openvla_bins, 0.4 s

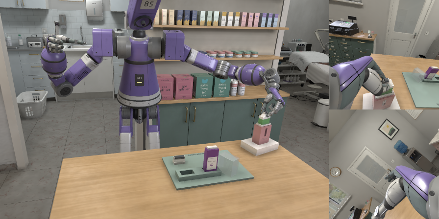R -369 -263 975, 93 18 -31, -35 28 -89, 96, tips 15 -12 123, 21 106 124, 4 106 125, -13 107 122. L 471 19 1150, -58 81 -3, -49 -32 81, 4, tips 16 -34 123, 15 -62 125, 7 -45 63, -10 -43 56. Base. Camera 1438, 3 -94 -35

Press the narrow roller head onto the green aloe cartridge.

128 128 128 128 128 128 255 128 128 128 128 128 128 128 128 128 128 128 128 128 132 130 128 128 128 0 128 128 128 128 128 128 128 128 128 128 128 128 128 128 128
